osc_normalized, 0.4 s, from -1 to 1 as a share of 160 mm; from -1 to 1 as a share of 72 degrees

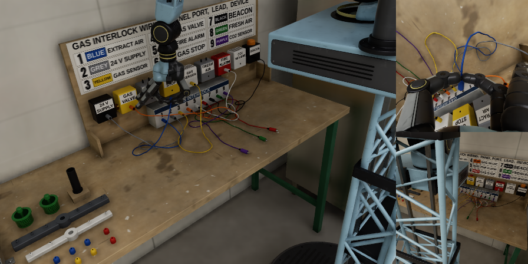R 668 161 190, 8 4 -100, 67 74 8, 0, tips 0 -14 158, 30 119 162, 0 10 160, -30 125 157. Base. Camera -261 834 757, 65 -55 -53, -69 -72 -9

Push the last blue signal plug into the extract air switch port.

[0.279, -0.146, -0.069, 0.042, -0.023, 0.394, 1.00, 0.000, 0.000, 0.000, 0.000, 0.000, 0.000, 0.000, 0.000, 0.000, 0.000, 0.000, 0.000, 0.000, 0.000, 0.000]
